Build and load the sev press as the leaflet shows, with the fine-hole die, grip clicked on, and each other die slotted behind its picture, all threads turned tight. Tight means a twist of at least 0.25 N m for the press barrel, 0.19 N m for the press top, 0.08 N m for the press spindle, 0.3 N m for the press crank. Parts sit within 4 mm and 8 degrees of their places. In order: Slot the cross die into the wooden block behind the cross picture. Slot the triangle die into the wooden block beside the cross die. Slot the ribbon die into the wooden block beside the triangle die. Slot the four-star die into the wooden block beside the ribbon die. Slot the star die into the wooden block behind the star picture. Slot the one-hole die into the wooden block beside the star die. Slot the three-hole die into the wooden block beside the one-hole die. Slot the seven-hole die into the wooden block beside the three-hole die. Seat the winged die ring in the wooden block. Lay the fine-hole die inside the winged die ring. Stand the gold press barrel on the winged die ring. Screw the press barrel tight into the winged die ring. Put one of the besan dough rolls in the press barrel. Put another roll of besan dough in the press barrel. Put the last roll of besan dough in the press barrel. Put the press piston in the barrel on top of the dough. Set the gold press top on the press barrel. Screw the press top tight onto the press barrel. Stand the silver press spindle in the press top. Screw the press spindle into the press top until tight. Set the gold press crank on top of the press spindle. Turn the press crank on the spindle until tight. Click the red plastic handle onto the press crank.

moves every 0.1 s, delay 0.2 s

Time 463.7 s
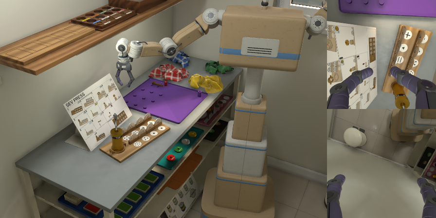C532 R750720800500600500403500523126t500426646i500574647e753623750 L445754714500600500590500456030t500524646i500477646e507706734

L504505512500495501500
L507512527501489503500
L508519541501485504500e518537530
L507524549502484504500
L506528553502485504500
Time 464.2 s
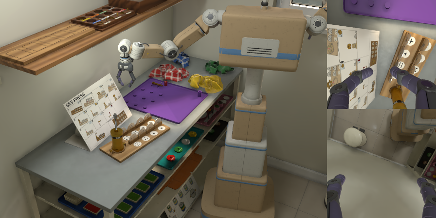C532 R750720800500600500403500523126t500426646i500574647e753623750 L447761727496600500596504471030t500524646i500477646e511716742

L506529554503484504500
L507529553503484504500
L508527551503485504500
L510527553504485504500
L512525553505485504500
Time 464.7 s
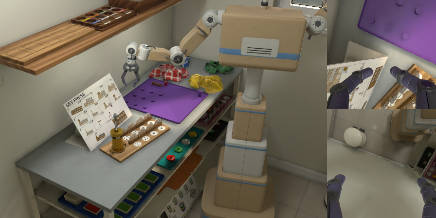C532 R750720800500600500403500523126t500426646i500574647e752623750 L450775754489599501599511497030t500524646i500477646e523729755

L515522553505485504500
L518519553505484503500
L522516553505484503500
L525514553505484503500
L528510552506484503500
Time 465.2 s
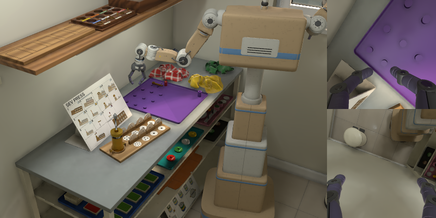C532 R750720800500600500403500523126t500426646i500574647e753623749 L458787784482598504595517527030t500524646i500477646e534736764

L530507551507484503500
L532505552507483502500
L532505553508483502500
L530505551508483501500
L529507550509482500500e509499517
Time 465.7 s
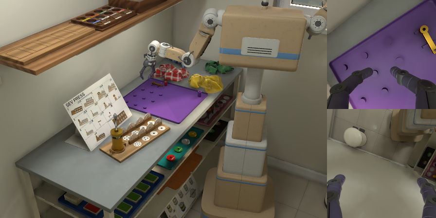C532 R750720800500600500403500523126t500426646i500574647e753623749 L474791813475596509581516557030t500524646i500477646e544739769

L524512550511480500500
L518517545512480500500
L511521530510484499500
L505522512507489499500
L502514502504495499500
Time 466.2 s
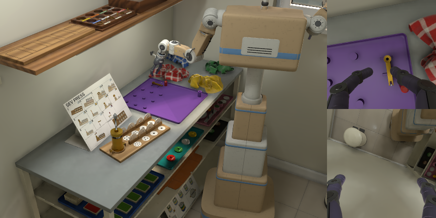C532 R750720801500600500403500523126t500426646i500574647e753623749 L486799838471594516557504582030t500524646i500477646e549737782

L500505499502499500500
L499499498
hold
hold
hold
hold
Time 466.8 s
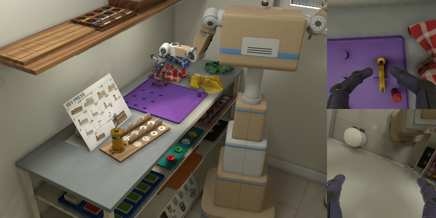C532 R750720800500600500403500523126t500426646i500574647e753623749 L486803839471594518553500585030t500524646i500477646e551737784

hold
hold
L500506498
L499514498501499500500
L499517498
L500517498
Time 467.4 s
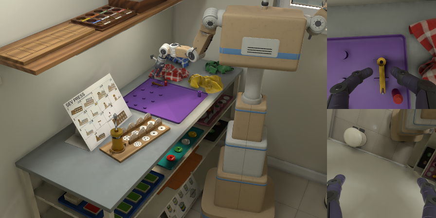C532 R750720800500600500403500523126t500426646i500574647e753623749 L486808839471594518552500585030t500524646i500477646e551737784

L500517498500500500500
L500516499
L500514499
L501512499
L501507499
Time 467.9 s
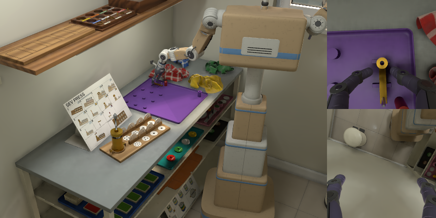C532 R750720800500600500403500523126t500426646i500574647e753623749 L486817838471594518552500585030t500524646i500477646e549735787

hold
hold
hold
L501498499t500496500i500504500
hold
L501498499t500496500i500504500
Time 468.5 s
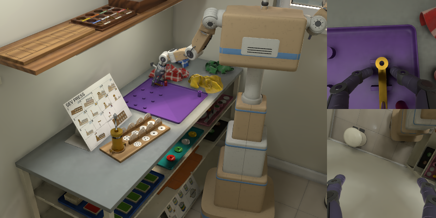C532 R750720800500600500403500523126t500426646i500574647e753623749 L486818838471594518552500585029t500523646i500478646e548735787

Lt500496500i500504500
Lt500496500i500504500
Lt500496500i500504500
Lt500496500i500504500
Lt500496500i500504500
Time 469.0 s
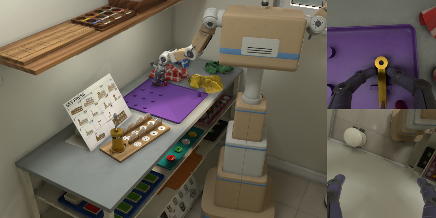C532 R750720800500600500403500523126t500426646i500574647e753623749 L486818839471594518552500585014t500515646i500484646e549735787

Lt500495500i500504500
Lt500499500i500501500
Lt500491496i500515494
Lt500482490i500528485
Lt500476486i500535478
Li500534479
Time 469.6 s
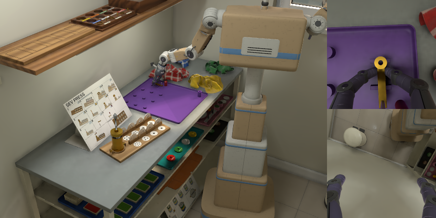C532 R750720800500600500403500523126t500426646i500574647e753623749 L486818838471594518552500585008t500512645i500487646e549735787

Li500535479
Lt500477488
hold
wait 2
L501497499
L501496499
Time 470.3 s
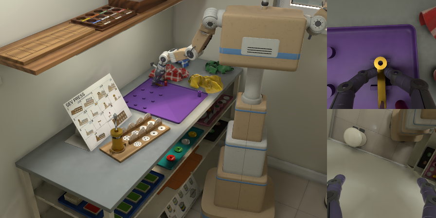C532 R750720800500600500403500523126t500426646i500574647e753623749 L486818839471594518552500585007t500511645i500488646e549735787

L500494499
L500491499
L500489499
L500487499
L501486499
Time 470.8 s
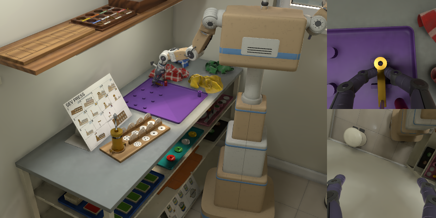C532 R750720800500600500403500523126t500426646i500574647e753623749 L486815839471594518552500585007t500511645i500488646e550736786

L501486499
L500488499
L500491498
L500495499
L500497499
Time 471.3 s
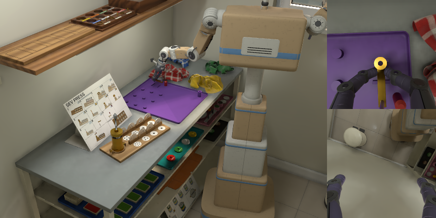C532 R750720800500600500403500523126t500426646i500574647e753623749 L486809838471594518552500585007t500511645i500488646e552737785

hold
hold
hold
B493500504
B480499511
B466498519
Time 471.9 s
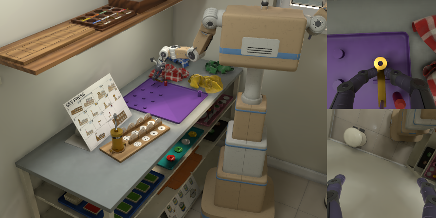C532 R749720800500600499402500522126t500426646i500574647e752623749 L485810836470594517551500586007t500511645i500488646e551737784

B455498525
B446498530
B440497534
B439497535
B441497534
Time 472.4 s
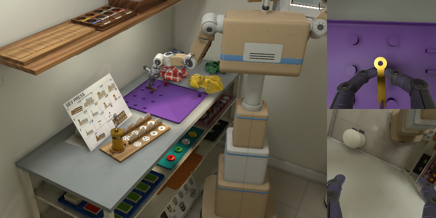C532 R738719785500600500401500513126t500426646i500574647e747623735 L472809797469594515543500590007t500511645i500488646e543737751

B446497530
B456498525
B467499519
B482499510
L501499502
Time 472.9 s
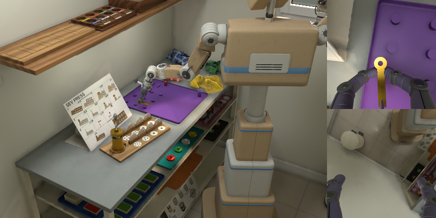C532 R729719770500600500400500503126t500426646i500574647e742623722 L463809754468594512534499594007t500511645i500488646e537736716

hold
hold
hold
hold
hold
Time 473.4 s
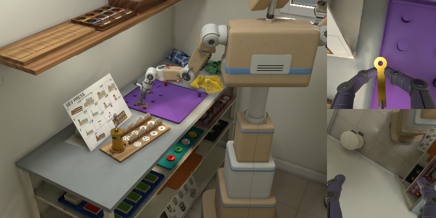C532 R729720771500600500400500502126t500426646i500574647e742623721 L463809753468594511533500594007t500511645i500488646e538736714

hold
hold
hold
hold
L498491485502496502500
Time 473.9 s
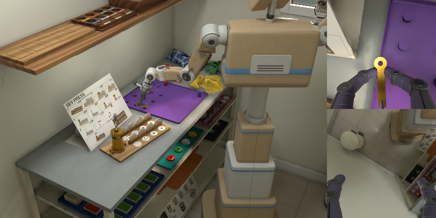C532 R729720770500600500400500502126t500426646i500574647e742623721 L463809753468594512533500594007t500511645i500488646e538736714

L495483470504492504500
L491476458506490504500
L488472449506488505500
L486472445506486504500
L485473444506485503500
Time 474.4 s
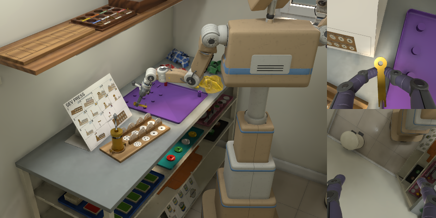C532 R729720770500600500400500502126t500426646i500574647e742623720 L459800737460591514520494598007t500511645i500488646e545741707

L485474443506485502500
L488476444505485501500
L489474443504484500500
L490472442503483499500
L491471445502483498500
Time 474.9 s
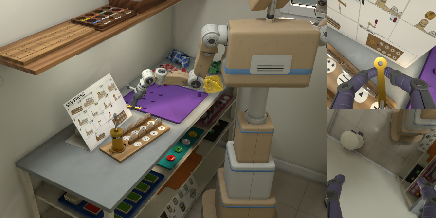C532 R729720770500600500400500502126t500426646i500574647e742623721 L451785703453588510489483598007t500511645i500488646e544742704

L492468445502482497500
L493465447501482496500
L493461449500482495500
L494459451498482493500t500478488i500535478e471485447
L494458454497481492500e470478449
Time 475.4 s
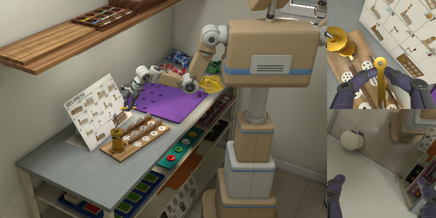C532 R729720770500600500400500502126t500426646i500574647e742623721 L447767675458591497457483589007t500511645i500488646e533740686

L494462458495479492500e467471451
L494472465493478491500e469469460
L496490478494483493500e479478478
L498506491496491496500
L500508498498497498500
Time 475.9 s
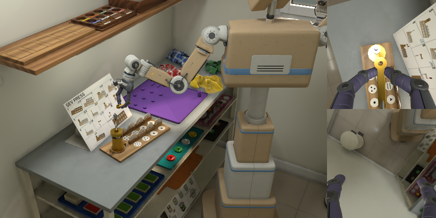C532 R728720770500600500400500502126t500426646i500574647e742623721 L444755658474594478429497571007t500511645i500488646e518727665

hold
hold
hold
hold
hold
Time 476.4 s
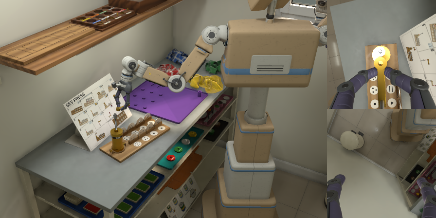C532 R728720770500600500400500502126t500426646i500574647e742623721 L444757657476594475427500569007t500511645i500488646e517727665

L499499497501500499500
L496500494502499498500
L493500491503499498500
L492501490503500497500
L494501492503500497500
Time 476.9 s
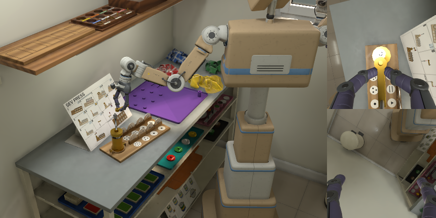C532 R728720770500600500400500502126t500426646i500574647e742623721 L441758655480595478427500568007t500511645i500488646e515725666

L496500494
L498498496
L501498498500500500500
hold
hold
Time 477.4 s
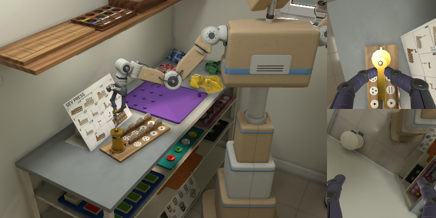C532 R728720770500600500400500502126t500426646i500574647e742623721 L440759653482596480427500568007t500511645i500488646e512723668

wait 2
L501499499500501500500
L501500499
L502501499
L502501498
L501500498
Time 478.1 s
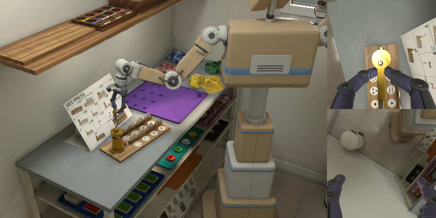C532 R728720770500600500400500502126t500426646i500574647e742623721 L440759653482596480427500569007t500511645i500488646e512724668

L501500499
hold
hold
hold
hold
hold
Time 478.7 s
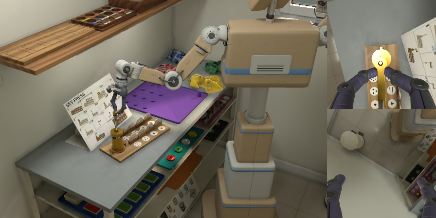C532 R728720770500600500400500502126t500426646i500574647e742623721 L440760653482596480427500569007t500511645i500488646e513724669

L502498498
hold
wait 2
L501499499
L500500500500500501500
L500501500
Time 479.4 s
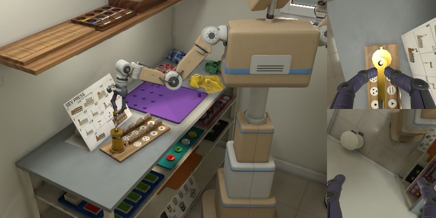C532 R728720770500600500400500502126t500426646i500574647e742623721 L440760653482596480427500569007t500511645i500488646e513724669

L501501499
L501501499
L501501499
hold
hold
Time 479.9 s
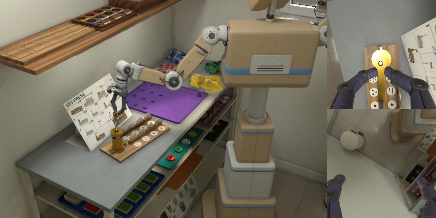C532 R729720770500600500400500502126t500426646i500574647e742623721 L440761653481596480427500569007t500511645i500488646e513725669

Lt500483492i500528485
Lt500494498i500510496
Lt500501500i500499500
Lt500503500i500497500
Lt500505500i500496500
Lt500514500i500487500
hold
Lt500508500i500492500
hold
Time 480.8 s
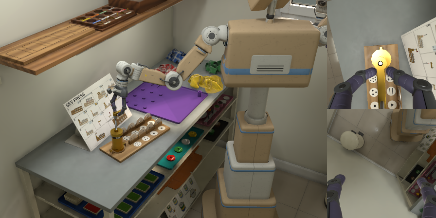C532 R728720770500600500400500502126t500426646i500574647e742623721 L440762653481596480427500569032t500525646i500476646e513725669

hold
L501497499
L501488499501501499500
L501480498501506498500
L501484497503519494500
L502493497505531489500
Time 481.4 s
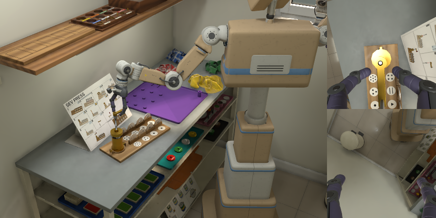C532 R728720770500600500400500502126t500426646i500574647e742623721 L440758653482597481430500571037t500527646i500473646e512723668

L502497497506537487500
L501497498506537488500
L501497498505530490500
L502497498504522492500
L502497498502512496500
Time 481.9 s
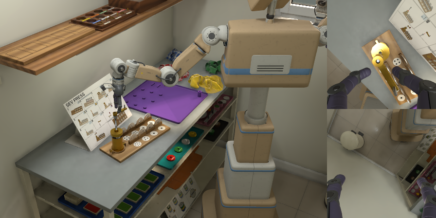C532 R728720770500600500400500502126t500426646i500574647e742623721 L440756653497600498484501599037t500527646i500473646e504716671

hold
hold
L501499499
L501500499
L502505500500499500500
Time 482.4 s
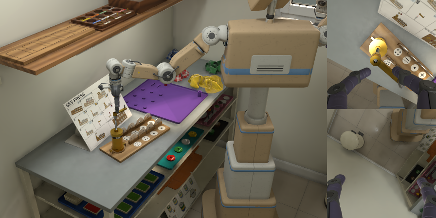C532 R728720770500600500400500502126t500426646i500574647e742623721 L441756653500600500494500600037t500527646i500473646e503714670

L503510501500498500500
L502511501
L501510500
L500506500
L500501500500503501500
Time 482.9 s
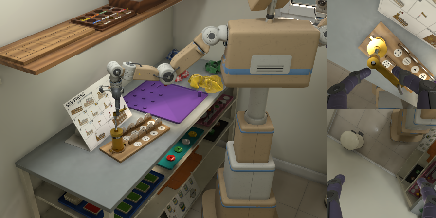C532 R728720770500600500400500502126t500426646i500574647e742623721 L441761653500600500493500600037t500527646i500473646e504716671

L502498497500516501500
L505498494500531500500
L506499492500544500500
L505499490500552500500
L503499489500554500500
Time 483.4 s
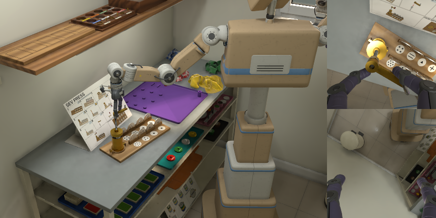C532 R728720770500600500400500502126t500426646i500574647e742623721 L442762651500600500542500591038t500528646i500473646e505717671

L501499488500556500500
L499499488500554500500t500498500i500503500
L497498489500554500500t500494499i500508498
L495498491500554500500t500499500i500499500
L493499492500554500500e491481487
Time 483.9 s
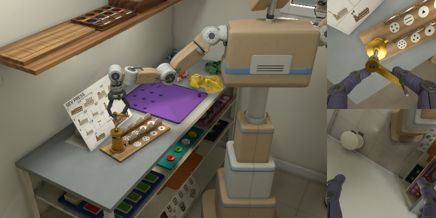C532 R728720770500600500400500502126t500426646i500574647e742623721 L441762647500600500598500520034t500527646i500476646e504714668

L492498494500556501500t500501500i500496501e490477486
L491498496501556501500e491475486
L491498497501554500500
L490498499500555500500t500499500
L491498502500554501500
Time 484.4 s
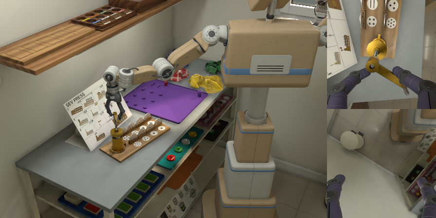C532 R728720770500600500400500502126t500426646i500574647e742623721 L436762644501600500561500420038t500528646i500473646e499701661

L491498504500555501500e493483501
L493498506500555501500e495493505
L494499507500556501500e496497506
L496499508500555501500t500499500e496499506
L498498509500555500500e498501506
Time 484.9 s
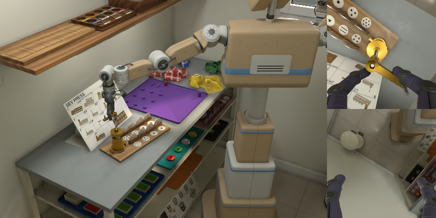C532 R728720770500600500400500502126t500426646i500574647e742623721 L432762647500600500473500404038t500528646i500473646e495693661

L500498509500555500500t500499500e499501504
L502499510500556501500t500498500e499498501
L505499509500555501500
L507498508500554500500
L507498506500546500500
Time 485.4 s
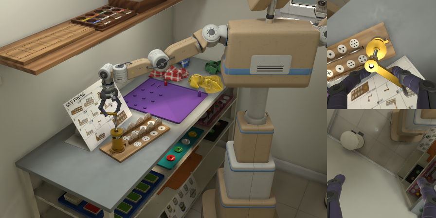C532 R728720770500600500400500502126t500426646i500574647e742623721 L432762653500600500402500483037t500527646i500473646e494693663

L507498504501536500500
L505499501501519500500
L503499500
L502498499500501500500
L502498499t500501500
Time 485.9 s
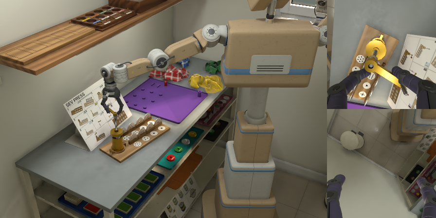C532 R728720770500600500400500502126t500426646i500574647e742623721 L434762654500600500403500526037t500527646i500473647e495692662

Lt500501500
L502497500
L502492499500499500500t500499500
L502486499500498500500t500499500
L504484497500495500500
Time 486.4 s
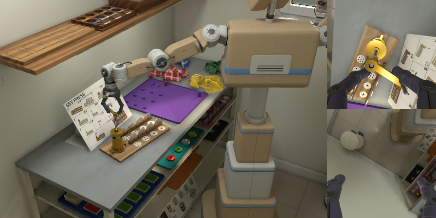C532 R728720770500600500400500502126t500426646i500574647e742623721 L434760654500600500403500526038t500528646i500473647e495692662

L506486495500489500500
L505492496501477500500
L502497498501464500500
L501499499500453499500
L501499499500446499500
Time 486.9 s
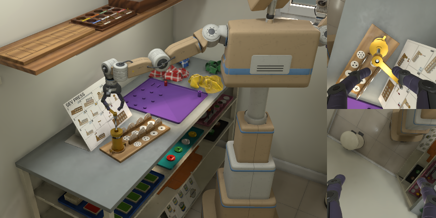C532 R728720770500600500400500502126t500426646i500574647e742623721 L435756653499600500400499492038t500527646i500473647e495693661

L502499499500443500500
L502498499500442500500
L502498499500442500500
L501499499500443500500
L501499499500442500500
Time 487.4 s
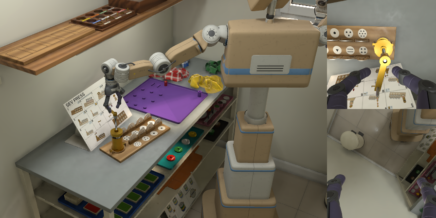C532 R728720770500600500400500502126t500426646i500574647e742623721 L435756653500600500467500406038t500527646i500473647e496700665

L501498499500443500500
L501498499500442500500
L502499499500442500500
L501499499500442500500
L501499498500445500500
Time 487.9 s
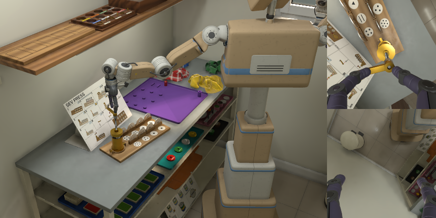C532 R728720770500600500400500502126t500426646i500574647e742623721 L435756653500600500559500419038t500527646i500473647e498707670

L501498498500452500500
L501498499500463500500
L501499499500480500500
L501499499500493500500
hold
